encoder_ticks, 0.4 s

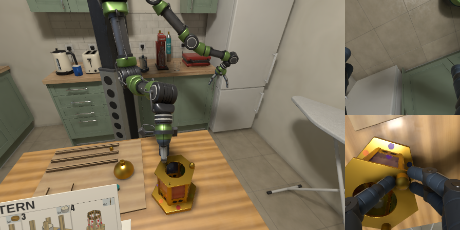R joints 40 9 96 -19 -70 -149, 441 -563 1022, -1 2 -100, -35 94 2, 16, tips 0 -18 145, 12 15 147, -12 16 146. L joints 18 37 40 -13 -116 -19, 567 399 953, 0 0 -100, -100 0 0, 126, tips 0 75 145, 12 -74 147, -12 -74 147. Torso joints 821. Base. Camera 601 -964 1484, -26 80 -54, 95 31 1
2501,2149,3135,1826,1247,351,16,0,-18,145,12,15,147,-12,16,146,2250,2473,2507,1904,732,1827,126,0,75,145,12,-74,147,-12,-74,147,821,0,0,2048

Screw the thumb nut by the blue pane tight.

2488,2156,3125,1762,1219,455,12,0,-16,145,12,11,147,-12,14,145,2250,2474,2504,1904,734,1828,126,0,75,145,12,-74,147,-12,-74,147,821,0,0,2048
